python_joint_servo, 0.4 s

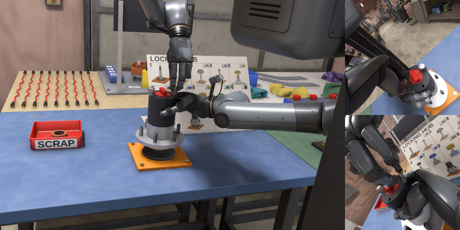R joints -23 -3 -31 95 -20 -2 89, 479 20 169, 43 85 -29, 88 -47 -5, 76, tips 10 1 123, 28 93 125, 6 95 125, -17 96 121. L joints 89 15 -111 52 -52 94 21, 471 -10 240, 0 0 -100, 92 -40 0, 25, tips 17 -26 124, 25 -68 124, 6 -67 124, -13 -40 66. Torso joints 907. Base. Camera -294 539 505, 76 -55 -36, -56 -83 8
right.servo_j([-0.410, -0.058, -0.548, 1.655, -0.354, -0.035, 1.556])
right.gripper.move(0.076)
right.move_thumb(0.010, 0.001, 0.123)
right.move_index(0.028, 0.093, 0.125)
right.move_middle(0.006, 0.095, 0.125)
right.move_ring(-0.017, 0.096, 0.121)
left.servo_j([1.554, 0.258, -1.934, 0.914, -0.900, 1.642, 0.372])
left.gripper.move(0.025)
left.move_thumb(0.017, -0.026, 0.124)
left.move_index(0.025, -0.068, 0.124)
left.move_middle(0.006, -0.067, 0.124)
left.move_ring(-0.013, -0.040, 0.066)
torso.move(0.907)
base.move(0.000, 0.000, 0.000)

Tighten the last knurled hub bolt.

right.servo_j([-0.414, -0.055, -0.550, 1.661, -0.354, -0.036, 1.559])
right.gripper.move(0.062)
right.move_thumb(0.018, 0.043, 0.119)
right.move_index(0.028, 0.069, 0.124)
right.move_middle(0.004, 0.081, 0.125)
right.move_ring(-0.017, 0.089, 0.122)
left.servo_j([1.454, 0.530, -1.859, 1.145, -0.683, 1.273, 1.024])
left.move_thumb(0.017, -0.027, 0.124)
left.move_index(0.025, -0.067, 0.125)
left.move_middle(0.006, -0.068, 0.124)
torso.move(0.908)
